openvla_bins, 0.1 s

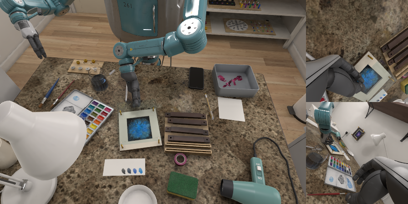R -477 -209 784, 18 80 57, 50 42 -75, 34, tips 15 23 124, 21 71 126, 5 71 125. L -69 7 745, 15 86 -49, -7 -48 -87, 0, tips 17 -41 124, 22 -53 125, 5 -52 125. Base. Camera 672, 0 -60 -80

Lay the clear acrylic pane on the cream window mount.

128 128 128 128 128 128 91 128 128 128 128 128 128 128 128 128 128 130 130 131 127 129 0 128 128 128 128 128 128 128 128 128 128 128 128
